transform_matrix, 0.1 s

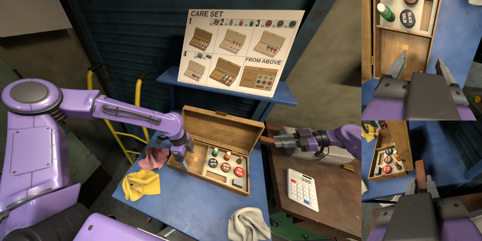R 590 -329 941, 10 82 -57, 99 -11 1, 27. L 399 63 917, -3 -34 -94, -100 9 0, 80. Base. Camera 129 22 1413, 69 20 -69, 27 -96 0
right matrix: 0.060 0.993 0.098 0.590 0.565 -0.114 0.817 -0.329 0.823 0.006 -0.569 0.941; gripper: 0.027
left matrix: -0.086 -0.996 -0.034 0.399 -0.935 0.093 -0.341 0.063 0.343 0.003 -0.939 0.917; gripper: 0.080
base: 0.000 0.000 0.000

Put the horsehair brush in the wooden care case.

right matrix: 0.047 0.996 0.075 0.542 0.563 -0.088 0.822 -0.327 0.825 0.003 -0.565 0.941; gripper: 0.000
left matrix: -0.086 -0.996 -0.033 0.399 -0.936 0.092 -0.341 0.063 0.342 0.002 -0.940 0.918
base: 0.000 0.000 0.001
